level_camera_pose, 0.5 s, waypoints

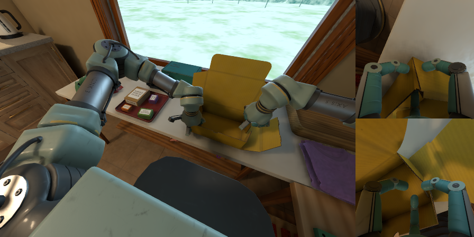R 328 436 350, 13 95 27, 9 26 -96, 29, tips 0 -23 132, 20 12 133, -20 11 133. L 69 494 373, 9 98 19, -64 -9 76, 29, tips 0 24 133, 17 -11 130, -20 -11 133. Base. Head 23 49. Camera 520, 0 75 66, 100 0 0
R582609338513595527509526404029t500500500i500500500m500500500 L517624343509598519436491576029t500500500i500500500m500500500 B500500500 E500500

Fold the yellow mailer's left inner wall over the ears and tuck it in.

R580606339511597524497524403020t500505501i496497500m505498500 L517624343509598519436491576015t500495498i494504495m505504498
